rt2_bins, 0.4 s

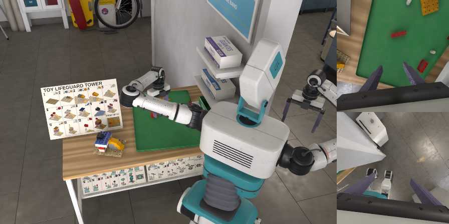R 330 -174 303, 0 0 -100, 0 -100 0, 128. L 219 538 121, -5 -13 -99, 95 -32 -1, 74. Base. Camera -912 -221 1246, 65 41 -64, 54 -84 2

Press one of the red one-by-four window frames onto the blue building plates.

0 128 128 128 128 128 128 0 172 88 125 124 130 228 107 128 128 128
